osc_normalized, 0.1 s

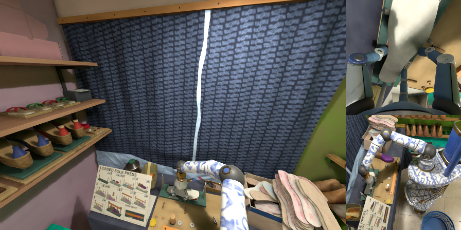R 575 -52 801, 0 0 -100, -84 55 0, 69, tips 0 -45 146, 35 23 146, -35 22 146. Base. Head -13 21. Camera 31 131 1632, 91 -21 -36, -22 -97 0

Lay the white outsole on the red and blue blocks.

[0.000, 0.000, 0.000, 0.000, 0.000, 0.000, -0.03, 0.000, -0.031, 0.007, 0.031, 0.019, 0.006, -0.032, 0.019, 0.007, 0.000, 0.000, 0.000, 0.000, 0.000]
